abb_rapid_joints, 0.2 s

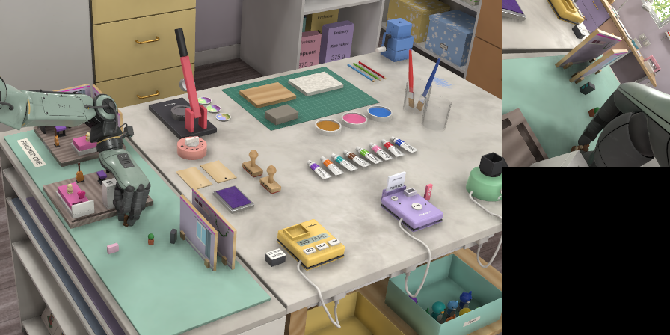R joints -27 20 49 -41 -84 92, 544 83 794, -20 -17 -96, 51 -86 5, 1, tips 20 42 149, 22 70 151, 8 53 89, -13 48 80. Torso joints 821. Camera 251 -1519 1951, 30 79 -53, 95 -32 5
MoveAbsJ [-27.0,20.5,49.1,-41.0,-84.1,91.5], vmax, fine, tool0;
g_MoveTo 0.6;
Set_thumb [19.6,41.7,149.3];
Set_index [21.7,70.1,151.3];
Set_middle [8.3,52.6,89.4];
Set_ring [-13.1,48.1,79.7];
Set_torso [820.8];

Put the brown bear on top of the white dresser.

MoveAbsJ [-27.0,20.5,49.0,-41.0,-84.1,91.6], vmax, fine, tool0;
g_MoveTo 0.5;
Set_thumb [19.6,44.6,147.3];
Set_index [21.3,66.6,149.9];
Set_middle [8.3,52.6,87.4];
Set_ring [-13.1,49.1,77.7];
